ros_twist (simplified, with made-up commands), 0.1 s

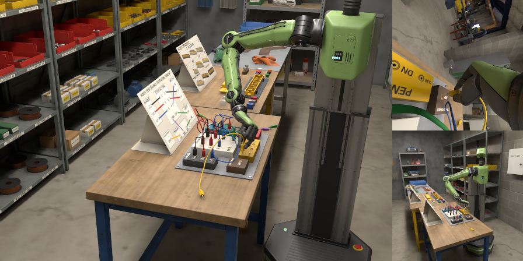R 340 -314 895, 64 -5 -77, 27 95 16, 2, tips 11 34 124, 16 57 125, 6 45 62, -10 43 55. Base. Camera 1945 169 1676, -84 -36 -40, -40 92 1

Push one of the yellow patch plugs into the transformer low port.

twist: {linear: {x: -0.004, y: 0.005, z: 0.002}, angular: {x: 0.04, y: 0.02, z: 0.08}}
gripper: {position: 0.000}
thumb: {thumb_x: 0.000, thumb_y: 0.000, thumb_z: 0.000}
index: {index_x: 0.000, index_y: 0.000, index_z: 0.000}
middle: {middle_x: 0.000, middle_y: 0.000, middle_z: 0.000}
ring: {ring_x: 0.000, ring_y: 0.000, ring_z: 0.000}
cmd_vel: {linear: {x: 0.000, y: 0.000}, angular: {z: 0.00}}
